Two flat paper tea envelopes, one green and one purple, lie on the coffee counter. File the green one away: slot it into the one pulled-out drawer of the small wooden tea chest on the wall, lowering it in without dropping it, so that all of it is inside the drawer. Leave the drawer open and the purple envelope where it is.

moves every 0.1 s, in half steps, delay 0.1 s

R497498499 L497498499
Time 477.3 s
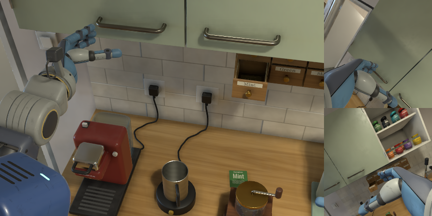C544 R559642351432514572571488569081t513490603i518589604m503590605r489590602e495621287 L462613411582505557558496418081t513510603i518411604m503411605r489410602e415649294

Lm500501500
Li498500500m500516499r500509501
Li496500500m500537488r500536496
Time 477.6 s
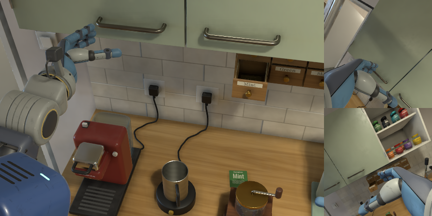C544 R559642351432514572571488570081t513490603i518589604m503590605r489590602e495621287 L462613411582505557558496418081t513510603i518411604m503411605r489410602e415649294

Li496500500m501547468r502554473
Li497500500m502535463r502544457
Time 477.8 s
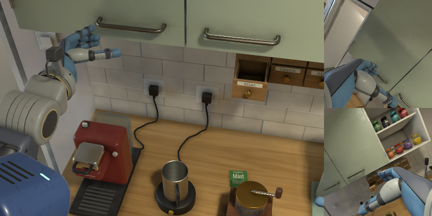C544 R559642351432514572571488570081t513490603i518589604m503590605r489590602e495621287 L462613411582505557558496418073t513510603i515411604m503438599r489434602e415649294

Lr502521462
hold
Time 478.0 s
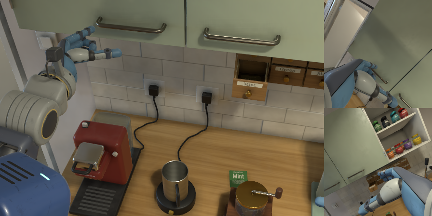C544 R559642351432514572571488570081t513490603i518589604m503590605r489590602e495621287 L462613411582505557558496418062t513510603i513411604m505462572r491466570e415649294

Lm500501494
L499500498t500499500i500501500m500500496r500499496
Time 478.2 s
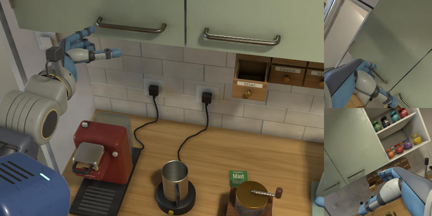C544 R559642351432514572571488570081t513490603i518589604m503590605r489590602e495621287 L462613411582505557558496418061t513511603i513411604m505463566r491467559e415649294

L518506505498502505500t500495501i500504501m500500497
L544514515493506514500t500494501i500506501
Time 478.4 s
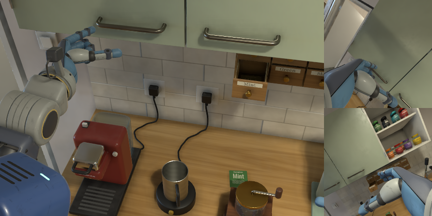C544 R559642351432514572571488570081t513490603i518589604m503590605r489590602e495621287 L462613411582505557557496418059t513510603i513412604m505463563r491467557e415649294

L570524523488510523500t500493501i500506501r500500499
L583532528486514528500t500487502i500514502m500500498r500500498
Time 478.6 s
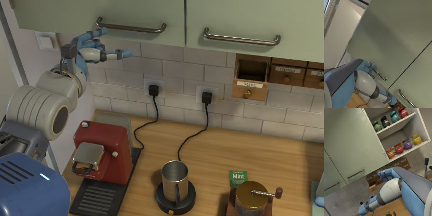C544 R559642351432514572571488569081t513490603i518589604m503590605r489590602e495621287 L468616413583513555555497417053t513505604i513416605m505463563r491466556e416647296

L588538530485516531500t500498499i500502498m500500499r500500499
L588544530483516530500t500493501i500507501
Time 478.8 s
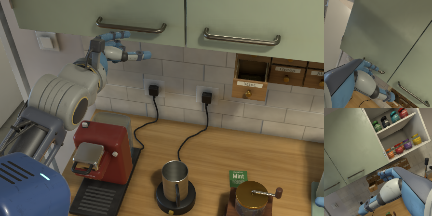C544 R559642351432514572571488569081t513490603i518589604m503590605r489590602e495621287 L478620416584525549551499414043t513499605i513424606m505463562r491466555e418642301

L585552527483516530500t500484500i500515499m500500498r500500498e518460564
L580558525484518527500t500500499i500499500m500500501r500500501
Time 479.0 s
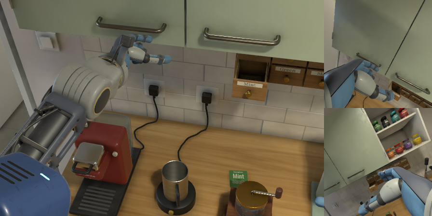C544 R559642351432514572571488569081t513490603i518589604m503590605r489590602e495621287 L488626419583537542546498411041t513497605i513425606m505463562r491466555e421637307

L574562523484518527500t499507498i500492498
L569566521482520528500
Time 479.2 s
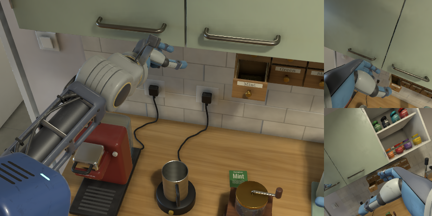C544 R559642351432514572571488569081t513490603i518589604m503590605r489590602e495621287 L497633422581548534540497408033t513492605i513429606m505463561r491466555e423633315

L564570519481520526500
L561574518482520524500
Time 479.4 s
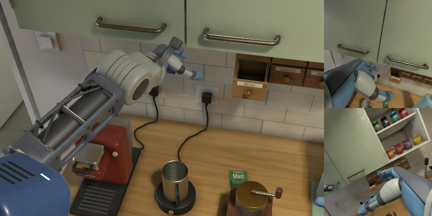C544 R559642351432514572571488569081t513490603i518589604m503590605r489590602e495621287 L504641424577558524533495406045t512500604i513421604m505463562r491466556e426630322

L558576516481522522500
L552580514479524523500
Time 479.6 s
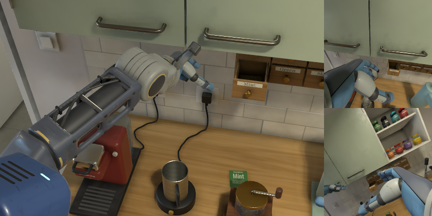C544 R559642351432514572571488569081t513490603i518589604m503590605r489590602e495621287 L511649425573566514527491404046t512501604i513420604m505463563r491466556e430627328

L547582512481524522500t501501500
L542584510480524520500
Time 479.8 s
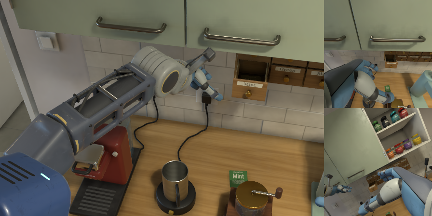C544 R559642351432514572571488569081t513490603i518589604m503590605r489590602e495621287 L516658426568573502519486403047t512501604i513420604m505463563r491466556e434625335

L537586509480524518500
L533586509479526516500
